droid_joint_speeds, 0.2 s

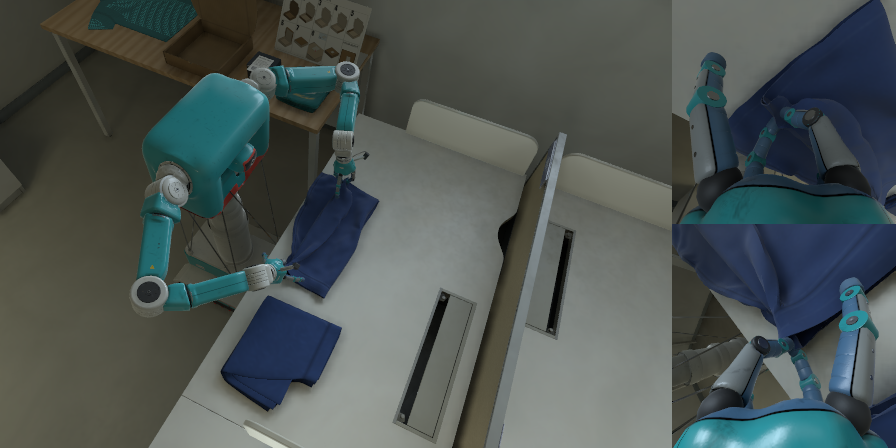R joints 47 77 -55 117 -73 49 -44, 406 -223 46, 6 64 -76, -14 -75 -64, 0, tips 0 5 118, 75 0 122, 0 11 125, -83 0 119. L joints 75 59 -73 117 -103 81 75, 442 208 53, 14 -1 -99, 99 1 14, 0, tips 0 3 122, 77 0 121, 0 -10 121, -77 0 121. Torso joints 334. Base. Camera 776 -820 1392, -18 52 -84, 91 42 7

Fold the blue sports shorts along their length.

[0.00, 0.00, 0.00, 0.00, 0.00, 0.00, 0.00, 1.00, 0.000, 0.000, 0.000, 0.000, 0.000, 0.000, 0.000, 0.000, 0.000, 0.000, 0.000, 0.000, 0.00, 0.00, 0.00, 0.00, 0.00, 0.00, 0.00, 0.72, 0.000, 0.180, 0.068, 0.045, 0.000, -0.026, 0.000, -0.198, 0.101, -0.049, 0.000, -0.032, 0.000, 0.000, 0.000, 0.00]
